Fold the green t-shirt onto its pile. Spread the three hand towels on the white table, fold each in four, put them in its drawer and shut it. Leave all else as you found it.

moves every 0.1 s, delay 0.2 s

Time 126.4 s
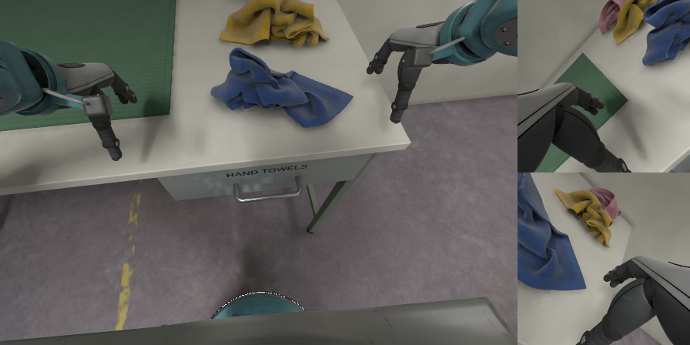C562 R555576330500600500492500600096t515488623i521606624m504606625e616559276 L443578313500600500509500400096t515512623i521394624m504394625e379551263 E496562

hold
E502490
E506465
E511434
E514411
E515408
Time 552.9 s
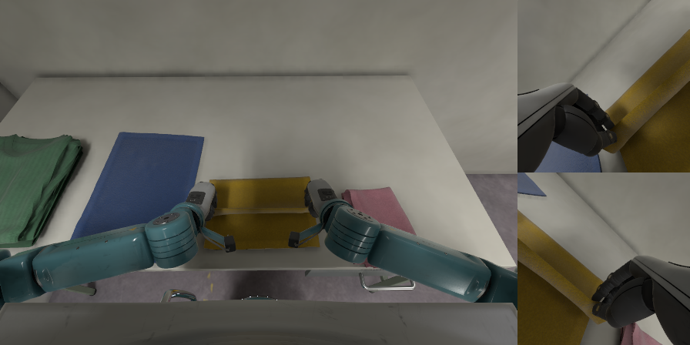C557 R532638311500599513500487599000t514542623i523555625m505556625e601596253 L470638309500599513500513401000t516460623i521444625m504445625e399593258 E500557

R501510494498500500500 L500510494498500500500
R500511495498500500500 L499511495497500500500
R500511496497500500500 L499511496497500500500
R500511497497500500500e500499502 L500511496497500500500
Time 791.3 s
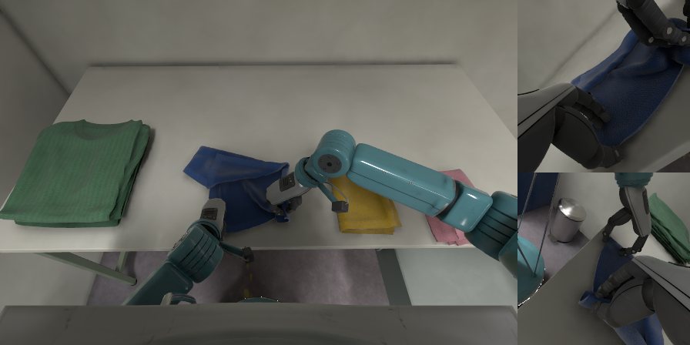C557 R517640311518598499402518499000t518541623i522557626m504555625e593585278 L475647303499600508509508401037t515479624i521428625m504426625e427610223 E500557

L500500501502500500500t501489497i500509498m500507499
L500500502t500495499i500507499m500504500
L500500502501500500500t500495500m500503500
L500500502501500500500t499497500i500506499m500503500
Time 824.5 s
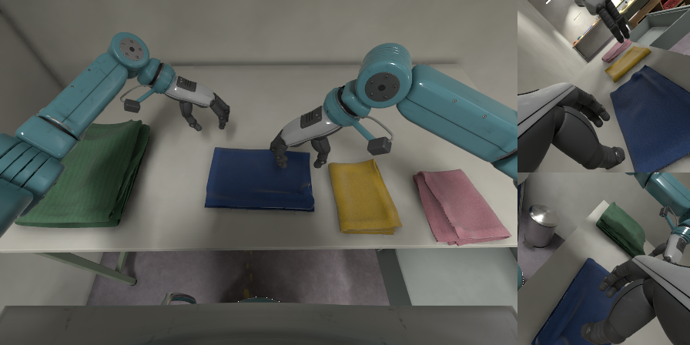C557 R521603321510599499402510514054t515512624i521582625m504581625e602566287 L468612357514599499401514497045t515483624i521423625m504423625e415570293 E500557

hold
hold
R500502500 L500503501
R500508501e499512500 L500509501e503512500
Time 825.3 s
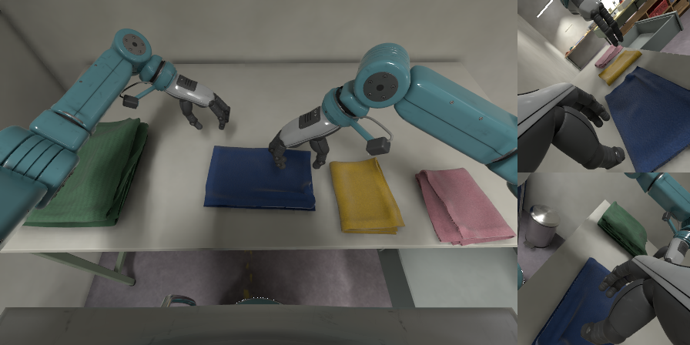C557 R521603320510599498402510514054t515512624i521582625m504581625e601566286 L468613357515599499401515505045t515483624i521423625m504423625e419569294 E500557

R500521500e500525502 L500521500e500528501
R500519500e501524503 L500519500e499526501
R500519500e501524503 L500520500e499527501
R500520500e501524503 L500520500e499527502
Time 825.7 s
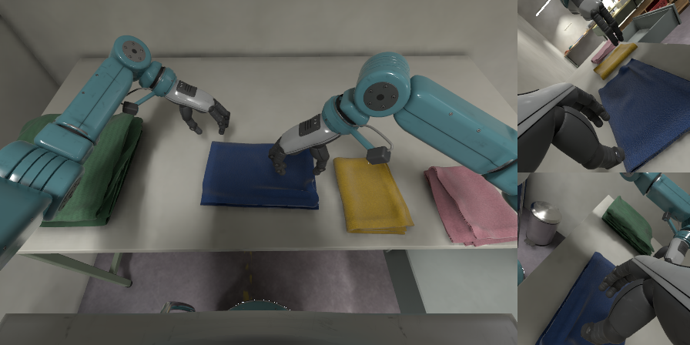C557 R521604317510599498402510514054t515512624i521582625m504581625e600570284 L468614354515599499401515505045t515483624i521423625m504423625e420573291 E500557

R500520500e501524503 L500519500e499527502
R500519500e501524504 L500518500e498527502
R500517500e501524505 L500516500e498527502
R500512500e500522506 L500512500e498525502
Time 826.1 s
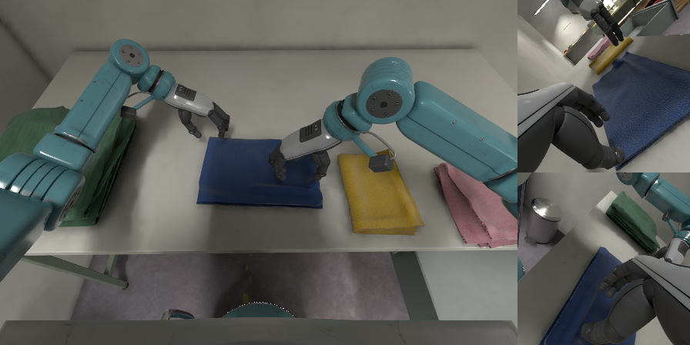C557 R521604313510599499402510514054t515512624i521582625m504581625e601571281 L468614351515599499401515505045t515483624i521423625m504423625e419576288 E500557

Re500513503 Le499515501
hold
hold
L500501499
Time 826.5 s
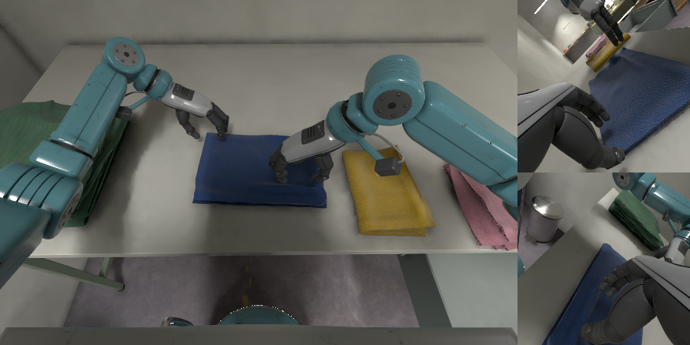C557 R521601311510599499402510514054t515512624i521582625m504581625e601573280 L468611348515599499401515505045t515483624i521423625m504423625e418579286 E500557

L500501500
hold
L500503500
L500506500
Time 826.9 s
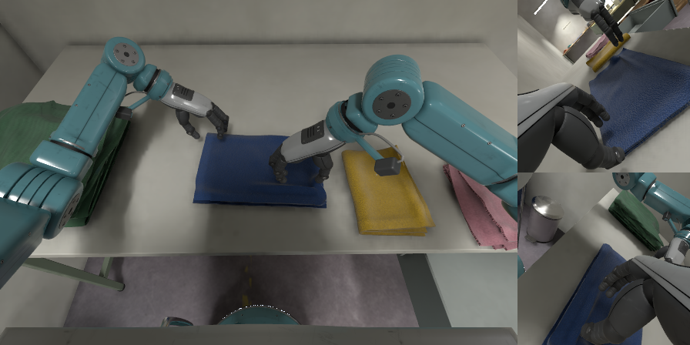C557 R521601311510599499402510514054t515512624i521582625m504581625e600573281 L468611348515599499401515505045t515483624i521423625m504423625e418579286 E500557

R500500500 L499508501
L499509501
L499510501500500501500
L499510501
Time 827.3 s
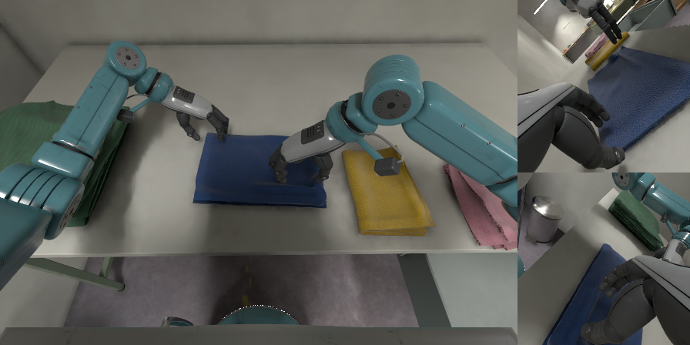C557 R521601311510599499402510514054t515512624i521582625m504581625e600573281 L468614348515599499401515505045t515483624i521423625m504423625e419580286 E500557

L499509501
L500509500
L500508500
L500506501
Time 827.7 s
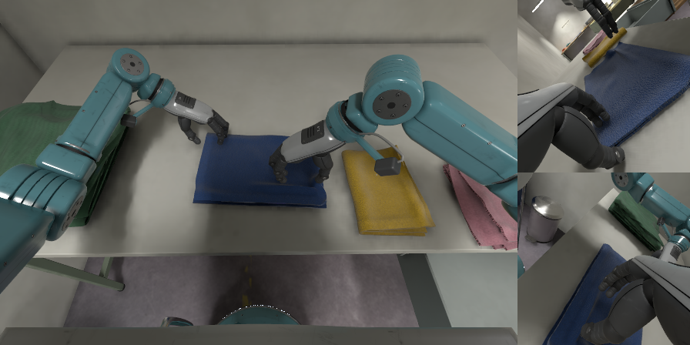C557 R521601311510599499402510514054t515512624i521582625m504581625e600573281 L467617349514599499401514505045t515483624i521423625m504423625e419580286 E500557

hold
hold
hold
L501505500500500499500t499498500i500502500m500502500
L501505500500500498500t499496500i500503500
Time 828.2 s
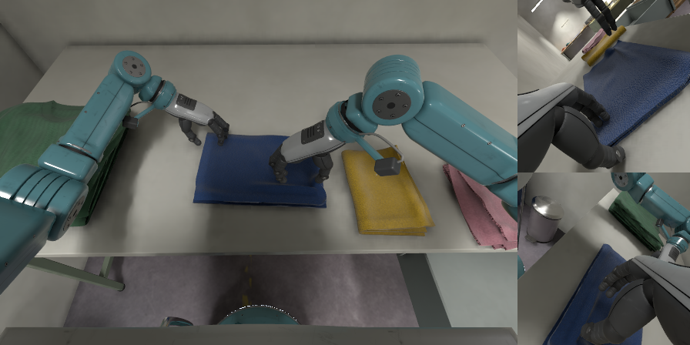C557 R521601311510599499402510514054t515512624i521582625m504581625e600573281 L467619349514599499401514505044t516483624i521423625m504423625e420580286 E500557

L502505499500500497500t500486498i500509499m500505499
L503505499t500480496i500512497m500506498
L503505499499500497500t501473493i499517496m500509498
L502502500t502474491i499518495m500511497
L501501500500500498500m500510498
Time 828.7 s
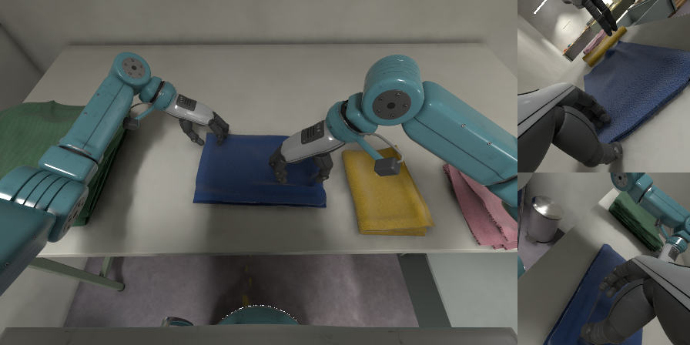C557 R521601311510599499402510514054t515512624i521582625m504581625e600573281 L468619349516599500401516505028t516472623i521431624m504428624e420581286 E500557

L501501500500500498500t501488496i500511497m500508499
Lt501490497
L501501500500500499500i500510497m500505499
L502502500500500499500t500492498i500509498
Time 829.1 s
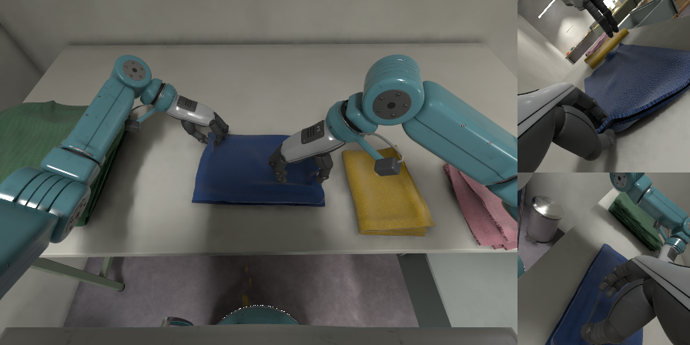C557 R521601311510599499402510514054t515512624i521582625m504581625e600573281 L469619349519598499402519505004t517458619i520440623m504437623e420581286 E500557

L502502500t500494498i500508498m500504499
L502501500m500504500
L502501499t500491497i499510497m500505499
L502502499t500489496i499511496m500506499
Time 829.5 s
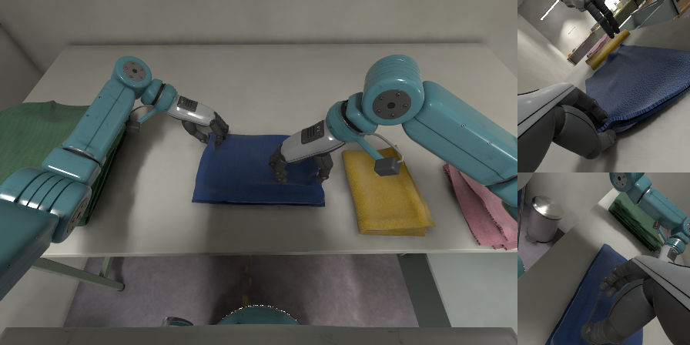C557 R521601311510599499402510514054t515512624i521582625m504581625e600573281 L469619349521598499402521505004t517458621i521441624m504439623e421581286 E500557

L502502500t501484494i499513495m500507498
L502502500t501481492i500516494m500508498
L502502500t502480491i500517493m501508497
L502502500t502479490i499518493m501509497
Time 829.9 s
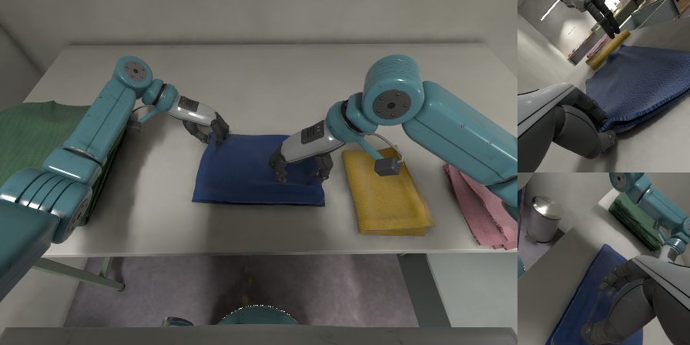C557 R521601311510599499402510514054t515512624i521582625m504581625e600573281 L470619349521598499402521505002t517459621i520442624m504441624e421582286 E500557

L502502500t501478489i498518492m501509496
L502502499
L502502499t501477489i499519492
Lm500509496
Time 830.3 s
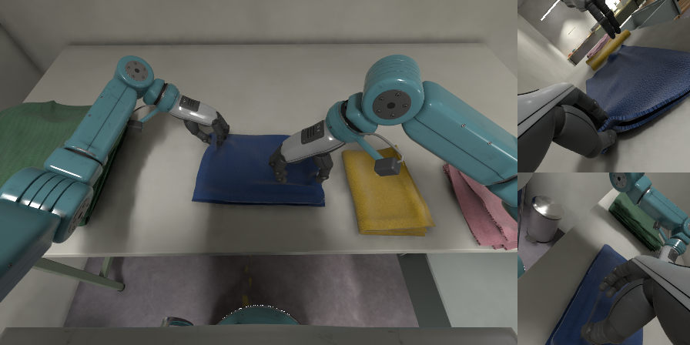C557 R521601311510599499402510514054t515512624i521582625m504581625e600573281 L471619349521598499402521505001t517459621i521442625m505443624e421581286 E500557

hold
Lt501476489
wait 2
Li499520491m500510496
L501503500
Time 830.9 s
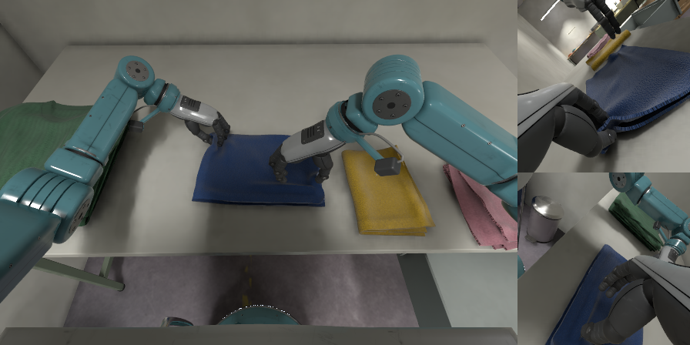C557 R521601311510599499402510514054t515512624i521582625m504581625e600573281 L471619349521598499402521505001t518458622i521442625m504443624e421582286 E500557

Lt500476488
Lt499475488i490517493m501507497
Li490516493
Lt500475488i493518492
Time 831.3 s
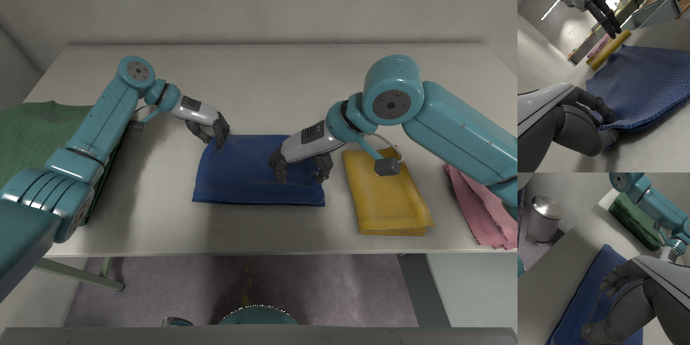C557 R521601311510599499402510514054t515512624i521582625m504581625e600573281 L471619349521598499402521505000t520459622i529445624m504447623e422582286 E500557

Lt502475488i498521490m501507497
R497500501501499500500 L500502500
R491501501 L500501500500500501500
R484501502500498500500 L500499500500500502500i499522490
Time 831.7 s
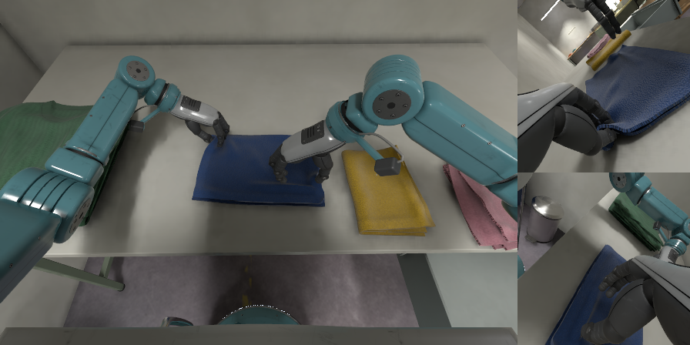C557 R520601311510599499402510514054t515512624i521582625m504581625e600573281 L471619349521598499402521505000t517457622i522443625m504447623e422582286 E500557

R479501502 L500498500
R476501502500498500500 L500497500500500502500
R474501502 L500495500500500502500
R473501503500499500500 L500494500500500502500
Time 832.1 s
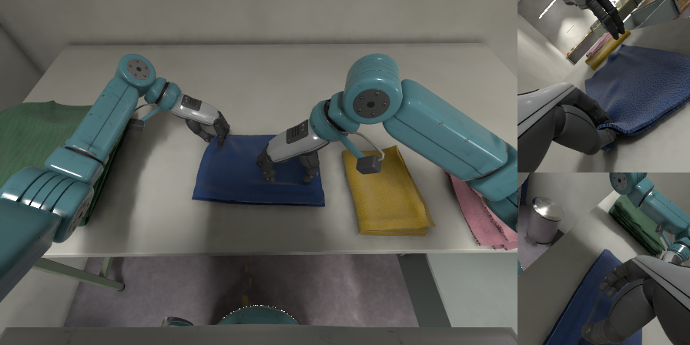C557 R513602311510599499401511511054t515512624i521582625m504581625e595574284 L471619349519598499402519505000t517457622i522442625m504447623e421581286 E500557

R472501503500498500500 L499495500t502475487
R473501502 L500495500500500501500
R476501502500498501500 L500495500500500502500
R480501502500498501500 L500496500
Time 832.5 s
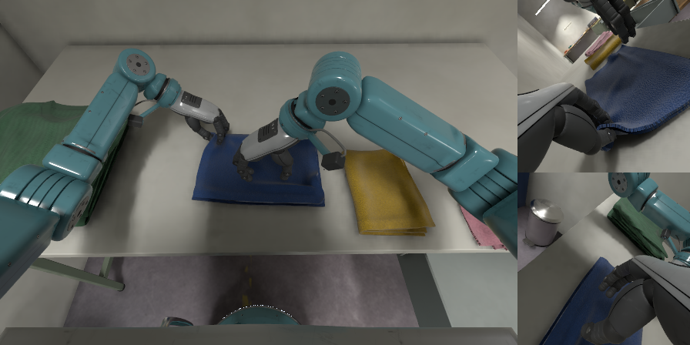C557 R503602312511599499401511509054t515512624i521582625m504581625e585574289 L471617349516599499401516505000t517457622i522442625m504447623e421581286 E500557

R484501502 L500497500500500501500
R488501501500499500500 L500498500500500501500
hold
R499500500
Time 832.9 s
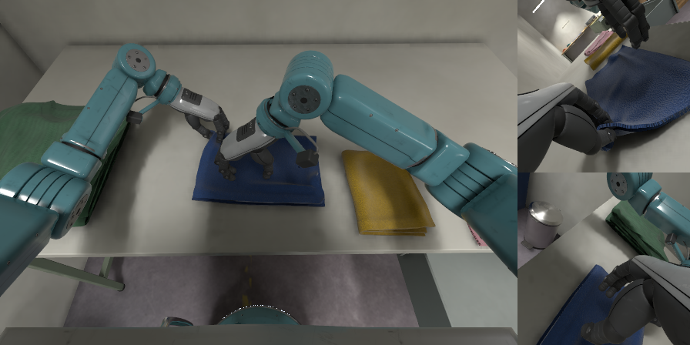C557 R494603313510599499401510507054t515512624i521582625m504581625e577574291 L471615348514599499401514505000t517457622i522442625m504447623e421580287 E500557

hold
hold
R490501501
R478503502500499500500
R469504503
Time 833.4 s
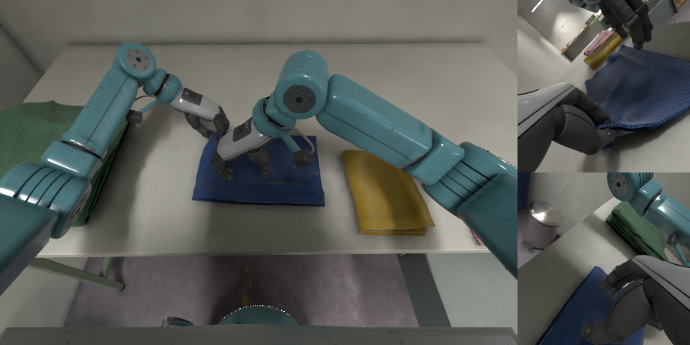C557 R493603313510599499401510506054t515512624i521582625m504581625e576574292 L471615349514599499401514505000t517457622i522442625m504447623e421580287 E500557

R465505504
R465506504
R467507503501499500500
R473509502
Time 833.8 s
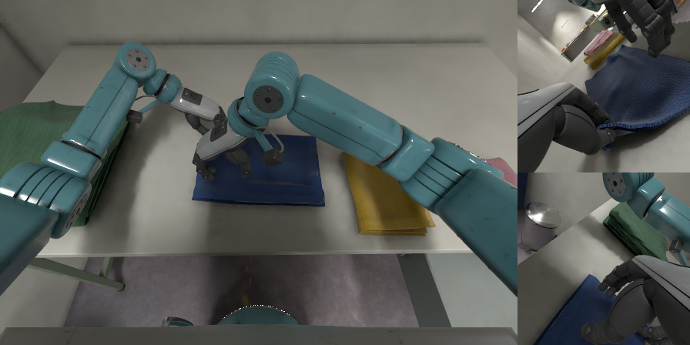C557 R483604314510599499401510505054t515512624i521582625m504581625e565574294 L471615349514599499401514505000t517457622i522442625m504447623e421580287 E500557

R479511502
R486515502500500501500
R490518501
R495518500
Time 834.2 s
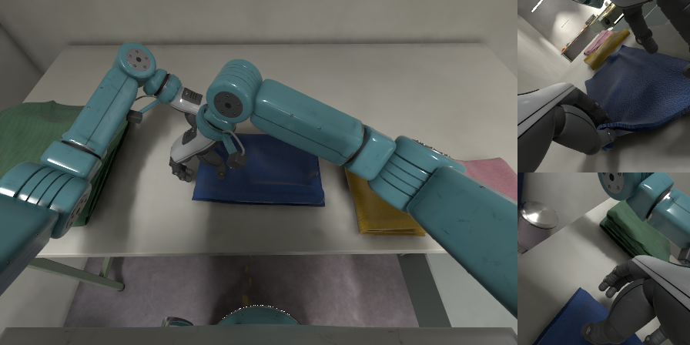C557 R470608316511599500401511504054t515512624i521582625m504581625e554573294 L471615349514599499401514505000t517457622i522442625m504447623e421580287 E500557

R499516500
R500513500
R500511500
R500509500
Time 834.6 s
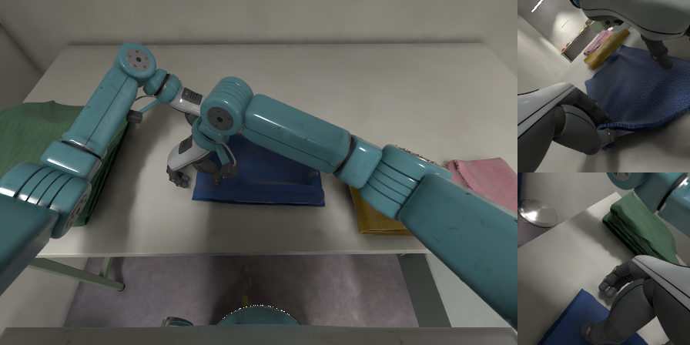C557 R467614316510599499401510504054t515512624i521582625m504581625e552576292 L471615349514599499401514505000t517457622i522442625m504447623e421580287 E500557

R500507500
R500504500
hold
hold
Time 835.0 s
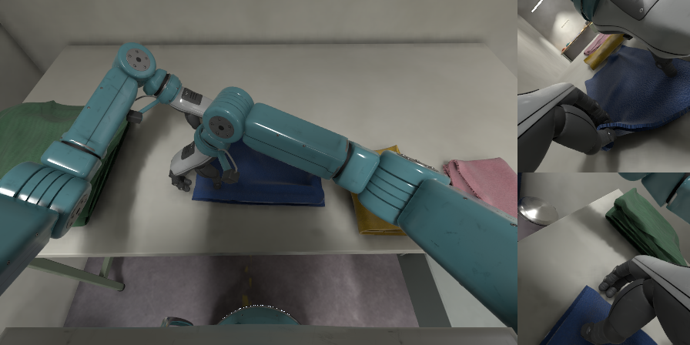C557 R467619316510600500401510504054t515512624i521581625m504581625e552578291 L471615349514599499401514505000t517457622i522442625m504447623e421580287 E500557

R502502500500500499500t500502500i500499500
R502502500500500498500t500508500i500495500m500498500
R503502500t501518498i500488499m500494499
R503502500500500498500t501521497i500485499m500493499
R503502500500500498500t502527493i499481496m500489498
R502501500500500498500t502523493i499484496m500488498
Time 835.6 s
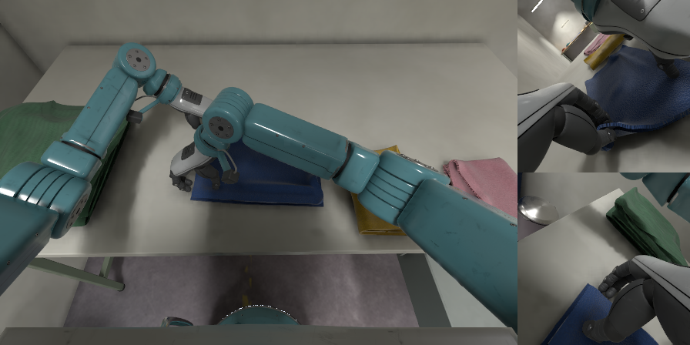C557 R467619316511599500401511504044t515519624i521577625m504579625e552578291 L471615349514599499401514505000t517457622i522443625m504447623e421580287 E500557

R502500500500500498500t501513496i500490498
R502500500500500498500t501503500i500496500m500495500
R502501500500500498500t501498502i500498501
R502501500500500498500t501497502i500499501m500499502
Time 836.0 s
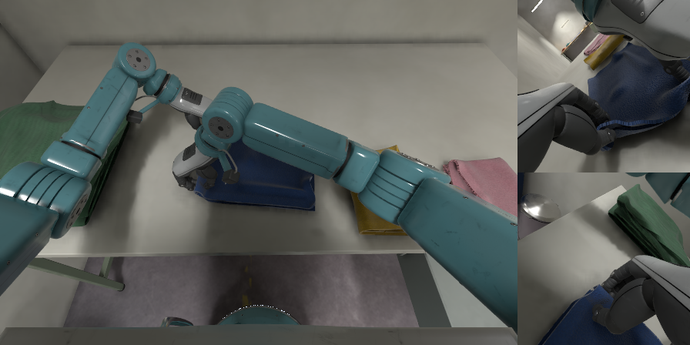C557 R468619316513599500401513504008t515540620i521561622m504566623e552577292 L471615349514599499401514505000t517457622i522442625m504447623e421580287 E500557

R502501500t500495502i500500501m500500502
R502501500500500498500t500493502i500502501m500501501
R502501500t499491503i500504501m500501501
R502501500500500498500t500494502i500502500
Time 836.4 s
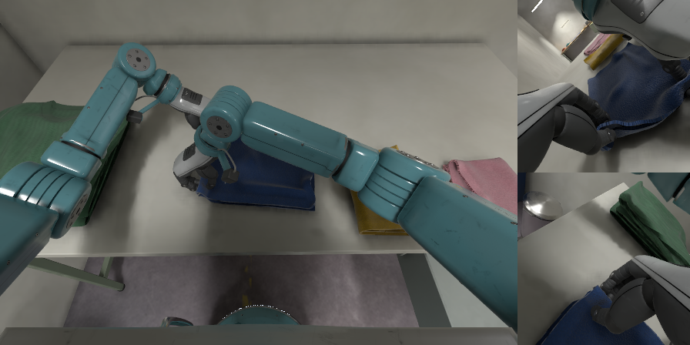C557 R469619316516599500401516504011t516537622i521562624m504565625e551577292 L471615349514599499401514505000t517457622i522443625m504447623e421580287 E500557

Rt500496502i500501501m500499501
R502502500499500498500t500500501i500499501m500497500
R503502500499500498500t500504500i500499500m500498500
R503502500500500498500t501513496i500493497m500495498
